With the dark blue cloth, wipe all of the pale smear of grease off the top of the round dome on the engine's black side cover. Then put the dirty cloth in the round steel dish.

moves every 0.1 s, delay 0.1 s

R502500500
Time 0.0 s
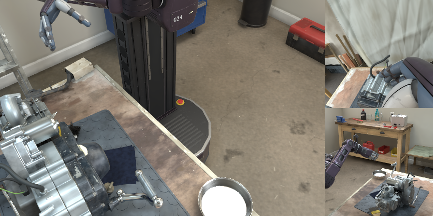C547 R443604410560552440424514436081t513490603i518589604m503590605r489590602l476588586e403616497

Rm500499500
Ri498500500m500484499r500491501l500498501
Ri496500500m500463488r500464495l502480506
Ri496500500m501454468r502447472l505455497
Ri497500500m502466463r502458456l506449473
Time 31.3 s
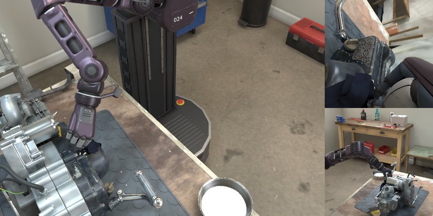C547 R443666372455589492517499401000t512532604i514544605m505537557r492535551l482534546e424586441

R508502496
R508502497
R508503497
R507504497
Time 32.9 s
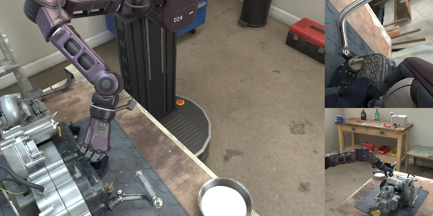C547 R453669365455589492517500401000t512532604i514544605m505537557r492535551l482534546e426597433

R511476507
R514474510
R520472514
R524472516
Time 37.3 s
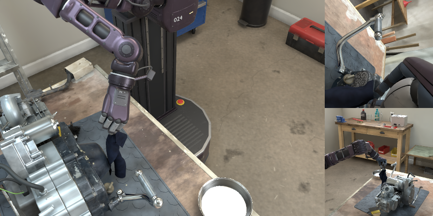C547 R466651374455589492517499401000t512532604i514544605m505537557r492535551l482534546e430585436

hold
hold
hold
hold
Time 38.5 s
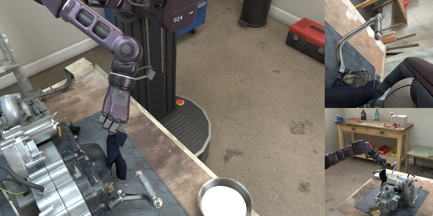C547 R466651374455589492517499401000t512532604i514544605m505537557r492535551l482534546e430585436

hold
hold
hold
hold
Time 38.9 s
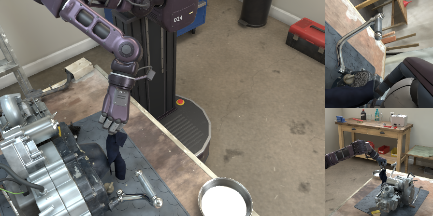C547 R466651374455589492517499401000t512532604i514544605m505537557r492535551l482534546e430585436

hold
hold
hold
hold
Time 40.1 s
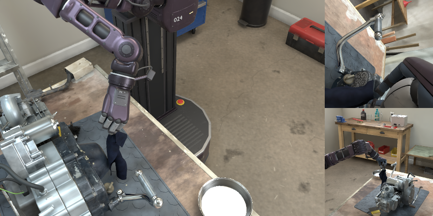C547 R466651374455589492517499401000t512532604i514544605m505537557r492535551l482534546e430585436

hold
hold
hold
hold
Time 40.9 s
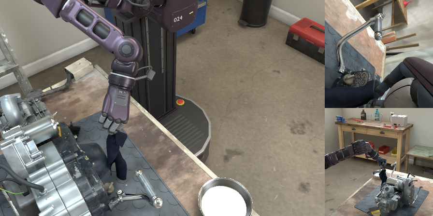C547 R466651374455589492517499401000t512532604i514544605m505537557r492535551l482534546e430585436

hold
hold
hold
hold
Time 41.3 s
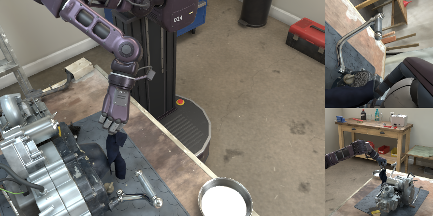C547 R466651374455589492517499401000t512532604i514544605m505537557r492535551l482534546e430585436

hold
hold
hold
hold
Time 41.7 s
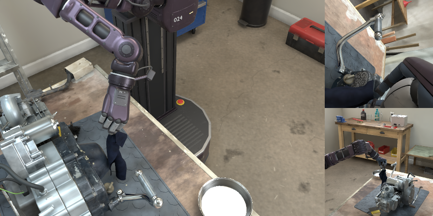C547 R466651374455589492517499401000t512532604i514544605m505537557r492535551l482534546e430585436

R494505492
R487511483
R480517475500501499500
R476519474
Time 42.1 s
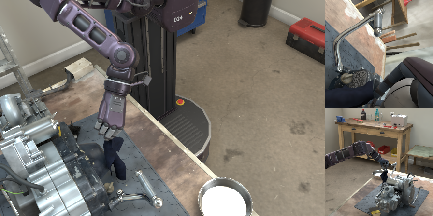C547 R461655368455589492516499401000t512532604i514544605m505537557r492535551l482534546e429589435

R474520476
R476519482
R488520492i501496499
R500521501
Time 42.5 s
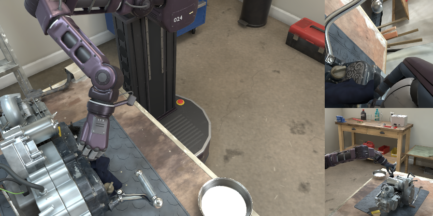C547 R452663360456589492516499401000t512532604i514544605m505537557r492535551l482534546e427595433

R507521505
R507519505t501505499
R504517504
R501513503
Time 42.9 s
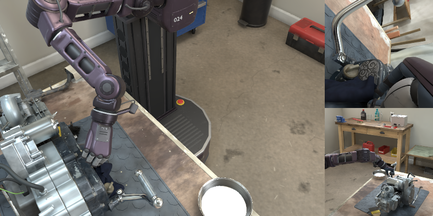C547 R454671362456589492516499401000t512533605i514544606m505537557r492535551l482534546e426600431

R498506504i500495498
R496498505
R496493505
R497493505
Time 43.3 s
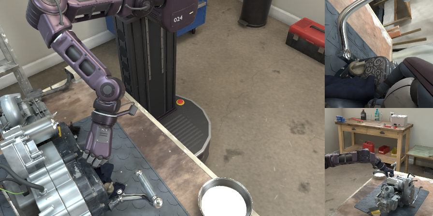C547 R453672363456589492516499401000t512533605i514544605m505537557r492535551l482534546e426599432

R497494504
R498495504
R498494504
R498495504
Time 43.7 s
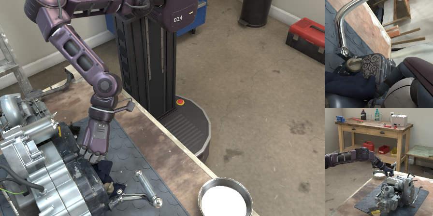C547 R452670365456589492516499401000t512533605i514544605m505537557r492535551l482534546e426596433

R498497505
R498498505
R498499505
R498499505
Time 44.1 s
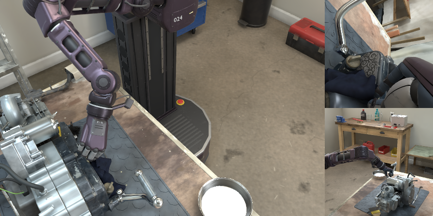C547 R451669366456589492516499401000t512533605i514544605m505537557r492535551l482534546e426594435

R498499505
R498499505
R498500505
R498500505
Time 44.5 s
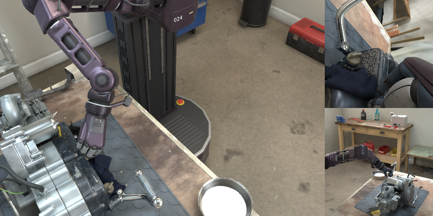C547 R449669368456589492516499401000t512533605i514544605m505537557r492535551l482534546e425592436

R498499505
R497499505
R497499505
R498498504
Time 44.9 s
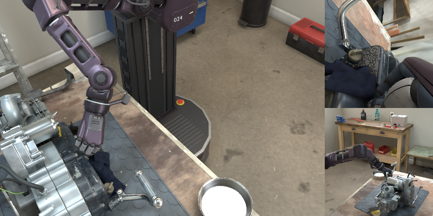C547 R448668370456589492516499401000t512533605i514544605m505537557r492535551l482534546e425591437

R498498504
R497498504
R497498505
R497499505
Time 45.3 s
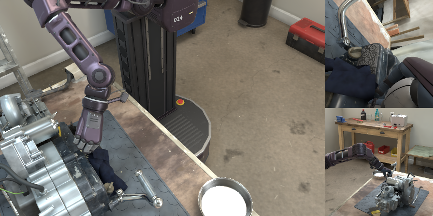C547 R447668371456589492516499401000t512533605i514544605m505537557r492535551l482534546e425589438

R498499505
R498500505
R498500505
R498500504
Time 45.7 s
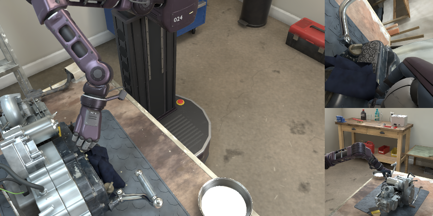C547 R446668373456589492516499401000t512533605i514544605m505537557r492535551l482534546e425588440

R498501504
R498501505
hold
hold
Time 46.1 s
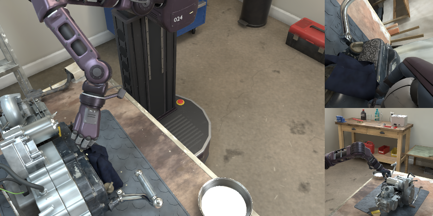C547 R445668374456589492516499401000t512533605i514544605m505537557r492535551l482534546e424587441

Rt501505498i501494498
Rt501506498
Rt501507498i501493498m500500499r500500499l500500499
R500500501
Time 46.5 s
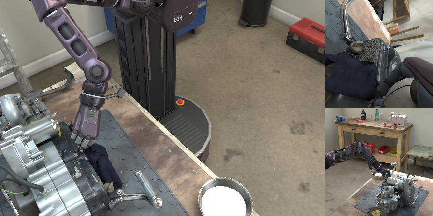C547 R445668374456589492516499401000t512532605i514543605m505537557r492535551l482534546e424587441

R500500504m500500498
R502498506501500501500t501509497i501493497r500501499
R504492506t501507498i501495498
R507486504t501506498m500500501
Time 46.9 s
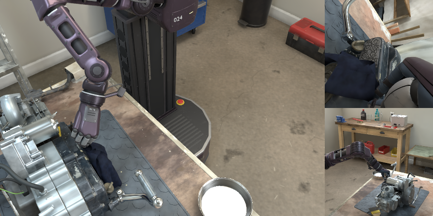C547 R446666376455589493516500401000t512533605i514544605m505537555r492536549l482534545e425585442

R511481503r500499501
R517479502m500500502l501500501
R524479500
R531479497
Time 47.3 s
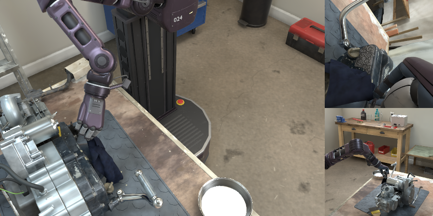C547 R451659377455589493516500401000t512533604i514544605m505537557r492535550l482534546e427581442

R535480496
R533482496
R528485497
R520488498
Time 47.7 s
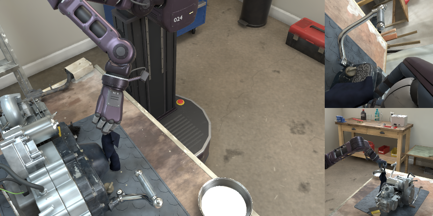C547 R465652375455589493516500401000t512533604i514544605m505537557r492535550l482534546e433579438

R511494499
R504497500
hold
hold
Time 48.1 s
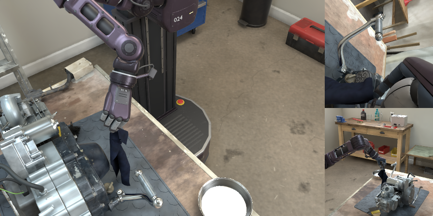C547 R466651375455589493516500401000t512533604i514544605m505537557r492535550l482534546e434579437

hold
hold
hold
R501499501
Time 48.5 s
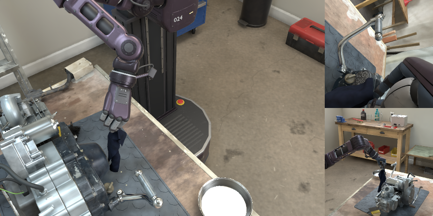C547 R466651375455589493516500401000t512533604i514544605m505537557r492535550l482534546e434579437

hold
hold
hold
hold
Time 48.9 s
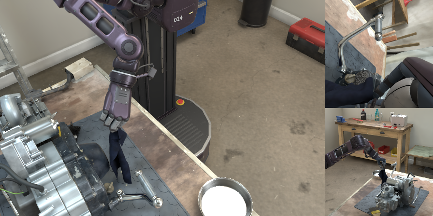C547 R466650375455589493516500401000t512533604i514544605m505537557r492535550l482534546e434578437

hold
hold
hold
hold
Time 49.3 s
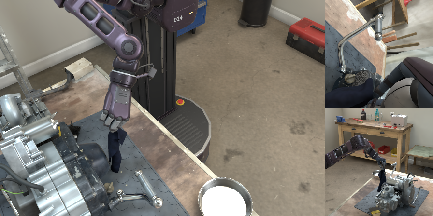C547 R466650375455589493516500401000t512533604i514544605m505537557r492535550l482534546e434578437

hold
hold
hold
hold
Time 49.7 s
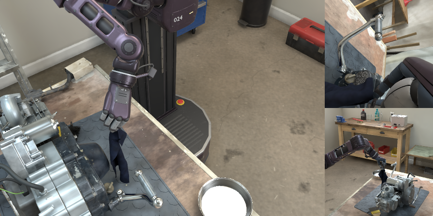C547 R466650375455589493516500401000t512533604i514544605m505537557r492535550l482534546e434578437

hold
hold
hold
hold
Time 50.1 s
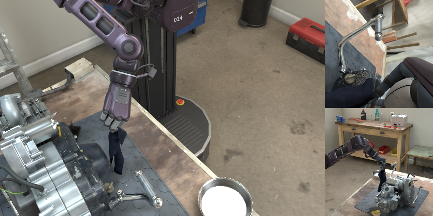C547 R466650375455589493516500401000t512533604i514544605m505537557r492535550l482534546e434578437

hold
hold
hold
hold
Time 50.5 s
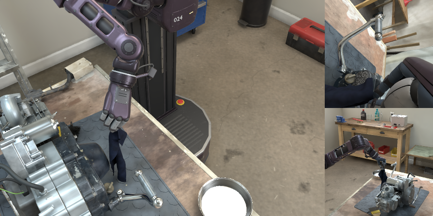C547 R466650375455589493516500401000t512533604i514544605m505537557r492535550l482534546e434578437

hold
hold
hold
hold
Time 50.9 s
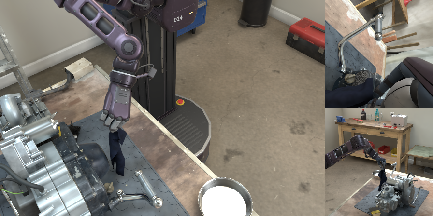C547 R466650375455589493516500401000t512533604i514544605m505537557r492535550l482534546e434578437

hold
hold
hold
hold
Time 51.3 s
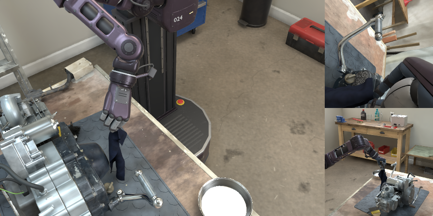C547 R466650375455589493516500401000t512533604i514544605m505537557r492535550l482534546e434578437

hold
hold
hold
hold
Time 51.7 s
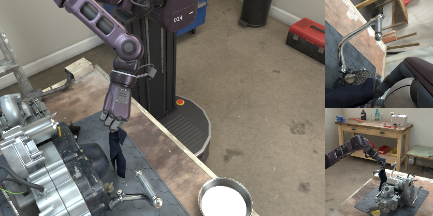C547 R466650375455589493516500401000t512533604i514544605m505537557r492535550l482534546e434578437

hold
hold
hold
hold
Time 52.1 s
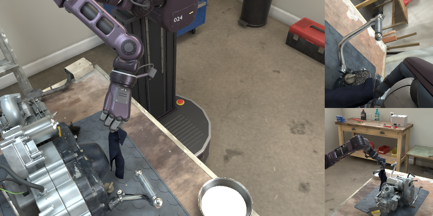C547 R466650375455589493516500401000t512533604i514544605m505537557r492535550l482534546e434578437

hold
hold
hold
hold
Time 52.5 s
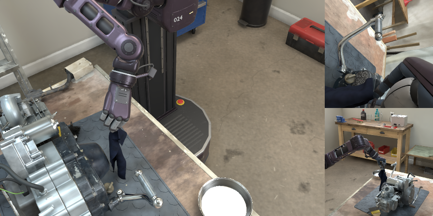C547 R466650375455589493516500401000t512533604i514544605m505537557r492535550l482534546e434578437

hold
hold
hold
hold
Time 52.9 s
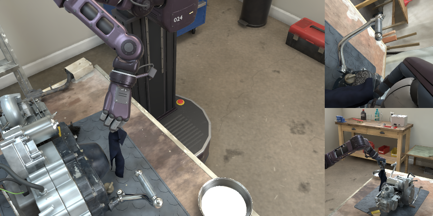C547 R466650375455589493516500401000t512533604i514544605m505537557r492535550l482534546e434578437

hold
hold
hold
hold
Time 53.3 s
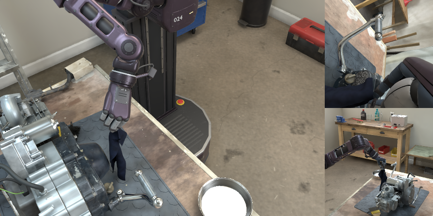C547 R466650375455589493516500401000t512533604i514544605m505537557r492535550l482534546e434578437

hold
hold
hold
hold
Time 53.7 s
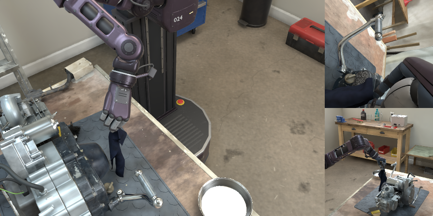C547 R466650375455589493516500401000t512533604i514544605m505537557r492535550l482534546e434578437

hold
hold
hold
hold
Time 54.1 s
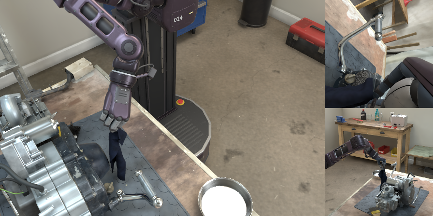C547 R466650375455589493516500401000t512533604i514544605m505537557r492535550l482534546e434578437

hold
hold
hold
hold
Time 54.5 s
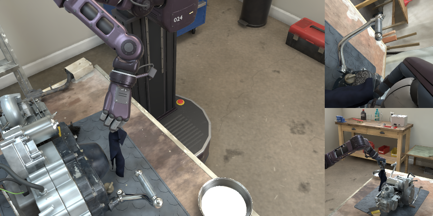C547 R466650375455589493516500401000t512533604i514544605m505537557r492535550l482534546e434578437

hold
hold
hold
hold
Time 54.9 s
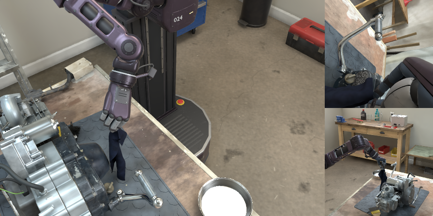C547 R466650375455589493516500401000t512533604i514544605m505537557r492535550l482534546e434578437

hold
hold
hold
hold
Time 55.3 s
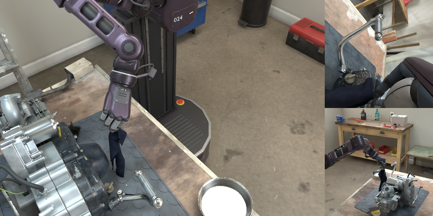C547 R466650375455589493516500401000t512533604i514544605m505537557r492535550l482534546e434578437

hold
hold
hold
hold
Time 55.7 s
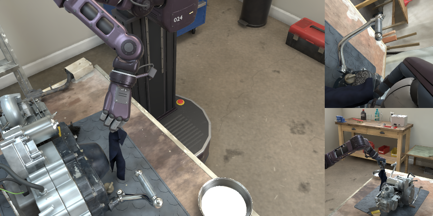C547 R466650375455589493516500401000t512533604i514544605m505537557r492535550l482534546e434578437

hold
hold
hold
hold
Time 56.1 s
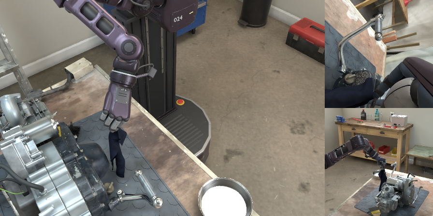C547 R466650375455589493516500401000t512533604i514544605m505537557r492535550l482534546e434578437

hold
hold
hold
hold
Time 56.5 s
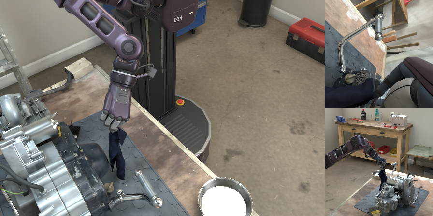C547 R466650375455589493516500401000t512533604i514544605m505537557r492535550l482534546e434578437

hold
R493505493499500500500
R484511484
R475517478
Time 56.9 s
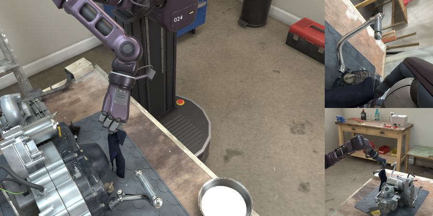C547 R462653371455589492516499401000t512533604i514544605m505537557r492535550l482534546e433580436

R472519476499500500500
R473518478
R476517481
R483516488t501506498i501494498
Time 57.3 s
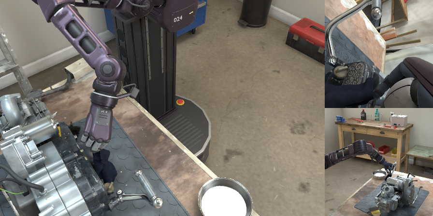C547 R452661362455589492516499401000t512533604i514544605m505537557r492535550l482534546e430587435

R491515494
R498512501
R501510505
R501506507
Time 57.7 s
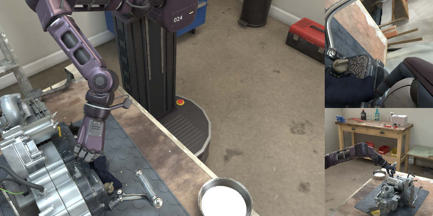C547 R450665362455589492516499401000t512532604i514543605m505537557r492535550l482534546e429591433

R499503507
R497501507
R497500507
R497500506
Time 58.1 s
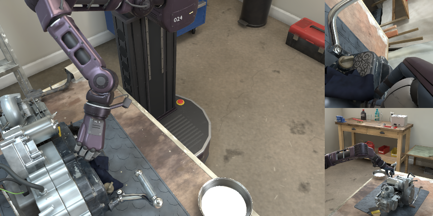C547 R449666365455589491516499401000t512532604i514543605m505537557r492535550l482534546e428590435

R498500506
R498500507
R498500507
R497500507
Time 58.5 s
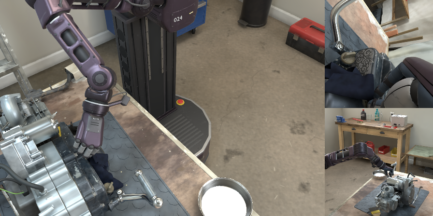C547 R448666367455589492516499401000t512532604i514543605m505537557r492535550l482534546e427589436

R498500507
R498500507
R498501506
R499501505
